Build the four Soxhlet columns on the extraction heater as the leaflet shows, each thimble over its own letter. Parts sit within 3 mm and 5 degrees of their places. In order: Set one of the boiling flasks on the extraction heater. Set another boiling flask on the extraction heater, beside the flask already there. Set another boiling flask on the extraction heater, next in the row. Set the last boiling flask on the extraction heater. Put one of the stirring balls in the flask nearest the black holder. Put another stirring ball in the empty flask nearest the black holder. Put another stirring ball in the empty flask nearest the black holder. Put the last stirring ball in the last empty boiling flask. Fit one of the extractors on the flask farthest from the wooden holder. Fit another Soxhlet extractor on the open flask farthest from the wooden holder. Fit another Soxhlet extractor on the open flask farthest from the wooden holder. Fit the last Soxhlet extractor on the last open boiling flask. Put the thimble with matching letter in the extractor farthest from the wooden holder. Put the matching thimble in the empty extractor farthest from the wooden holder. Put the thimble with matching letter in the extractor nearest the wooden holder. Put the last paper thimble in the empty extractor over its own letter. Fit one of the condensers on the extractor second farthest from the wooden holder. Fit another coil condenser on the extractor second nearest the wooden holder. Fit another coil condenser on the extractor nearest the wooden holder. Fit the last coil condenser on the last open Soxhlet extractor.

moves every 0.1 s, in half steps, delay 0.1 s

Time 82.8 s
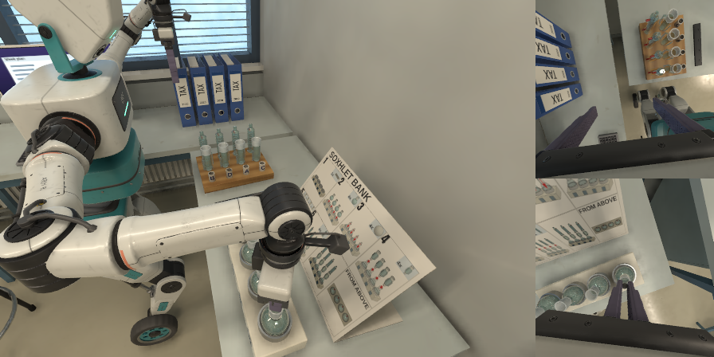C540 R506628307500600500479500402012e432568298 L408582511500600500531500405128e354550551

hold
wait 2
R500508500
R500516500
R500518500
R500514500500500500527
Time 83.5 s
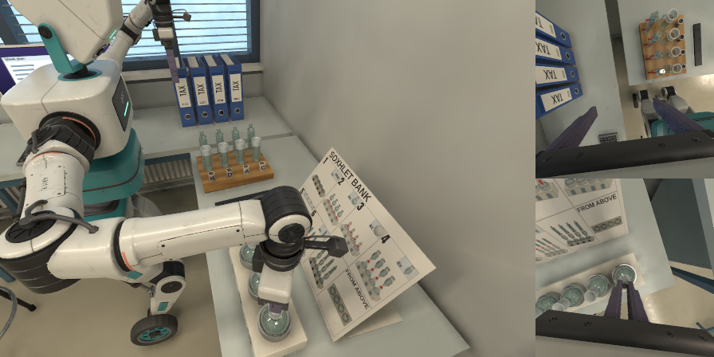C540 R506631308500600500479500402012e432568298 L408582511500600500531500405128e354550551

R500508500
R500504500
hold
hold
hold
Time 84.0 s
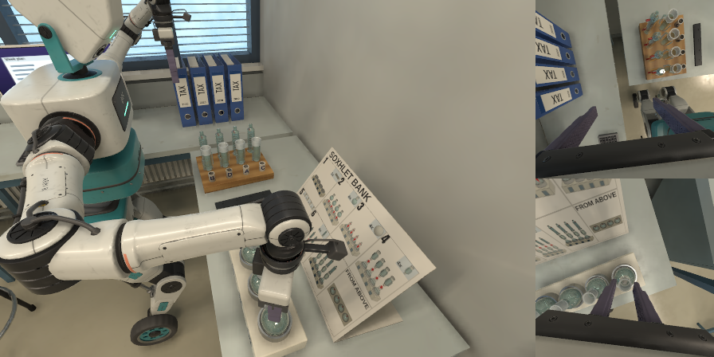C540 R506632308500600500479500402039e432569297 L408582511500600500531500405128e354550551

hold
hold
hold
hold
hold
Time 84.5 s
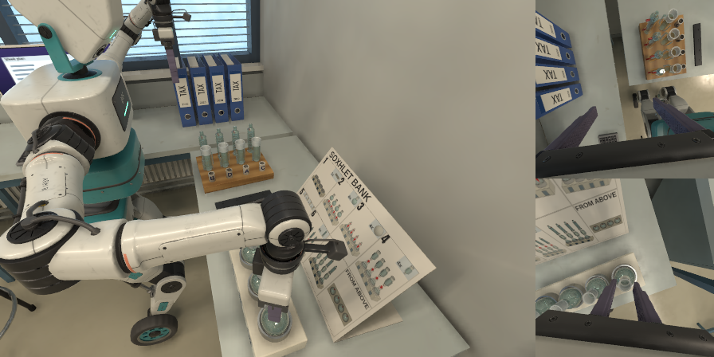C540 R506632308500600500479500402039e432569297 L408582511500600500531500405128e354550551

hold
hold
hold
hold
hold
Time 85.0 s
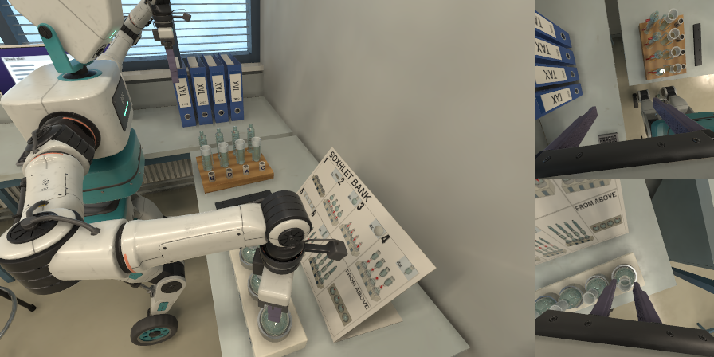C540 R506632308500600500479500402039e432569297 L408582511500600500531500405128e354550551

hold
R498488513
R498478528
R495478556500498497500
R493486585500492497500
